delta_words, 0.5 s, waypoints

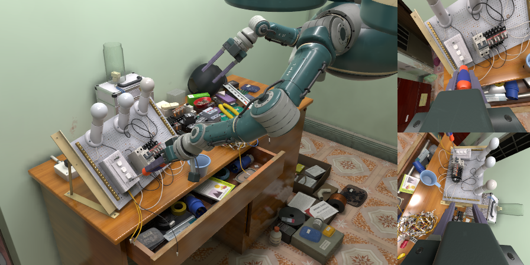R 41 478 1197, -71 69 -15, -69 -63 35, 42. L -130 634 869, -63 68 37, 68 27 68, 25. Camera 909, 0 51 86, 100 0 0

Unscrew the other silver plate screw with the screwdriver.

R right 0 L left 3 down 2 away 1 close 25
